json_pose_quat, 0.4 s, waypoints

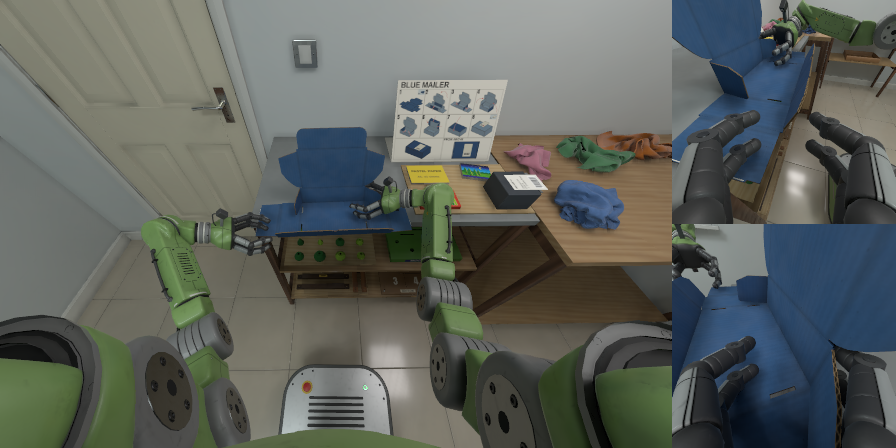R 652 -70 893, 29 89 -36, 96 -27 9, 62, tips 18 -39 147, 18 39 146, -18 46 147, -18 -39 146. L 504 221 897, 26 -89 -38, -96 -28 0, 54, tips 18 35 146, 18 -35 147, -18 -35 146, -18 35 147. Base. Camera 104 2 1460, 62 0 -79, 1 -100 0
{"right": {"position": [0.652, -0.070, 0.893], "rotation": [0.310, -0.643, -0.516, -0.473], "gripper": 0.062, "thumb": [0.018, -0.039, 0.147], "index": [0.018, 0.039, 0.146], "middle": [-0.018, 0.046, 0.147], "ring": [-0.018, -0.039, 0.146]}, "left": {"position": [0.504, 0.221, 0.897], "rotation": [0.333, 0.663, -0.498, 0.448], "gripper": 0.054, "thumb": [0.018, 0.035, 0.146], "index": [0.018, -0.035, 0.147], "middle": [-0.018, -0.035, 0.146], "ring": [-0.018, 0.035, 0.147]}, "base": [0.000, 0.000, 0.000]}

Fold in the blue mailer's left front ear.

{"right": {"position": [0.651, -0.069, 0.879], "rotation": [0.300, -0.642, -0.522, -0.474], "gripper": 0.047, "thumb": [0.018, -0.038, 0.147], "index": [0.018, 0.035, 0.147], "middle": [-0.018, 0.047, 0.147], "ring": [-0.018, -0.040, 0.148]}, "left": {"position": [0.547, 0.182, 0.897], "middle": [-0.018, -0.034, 0.147]}}
